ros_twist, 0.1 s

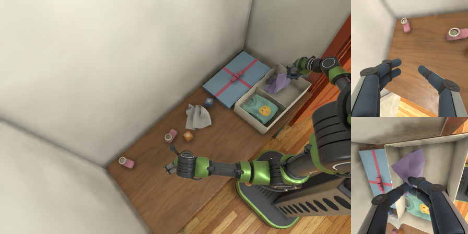R 393 -329 186, 35 1 -94, -93 -5 -35, 0, tips 0 -5 144, 12 5 146, -12 4 146. L 446 501 252, 41 43 -80, 14 -90 -41, 34, tips 0 26 146, 12 -25 147, -12 -25 147. Base. Camera 155 529 1257, 42 -18 -89, -65 -75 -15

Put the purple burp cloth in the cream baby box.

right_twist: {linear: {x: -0.067, y: 0.003, z: -0.078}, angular: {x: -0.02, y: 0.35, z: 0.00}}
right_gripper: {position: 0.000}
right_thumb: {thumb_x: 0.000, thumb_y: 0.000, thumb_z: 0.000}
right_index: {index_x: 0.000, index_y: 0.000, index_z: 0.000}
right_middle: {middle_x: 0.000, middle_y: 0.000, middle_z: 0.000}
left_twist: {linear: {x: 0.000, y: 0.000, z: 0.000}, angular: {x: 0.00, y: 0.00, z: 0.00}}
left_gripper: {position: 0.034}
left_thumb: {thumb_x: 0.000, thumb_y: 0.000, thumb_z: 0.000}
left_index: {index_x: 0.000, index_y: 0.000, index_z: 0.000}
left_middle: {middle_x: 0.000, middle_y: 0.000, middle_z: 0.000}
cmd_vel: {linear: {x: 0.000, y: 0.000}, angular: {z: 0.00}}
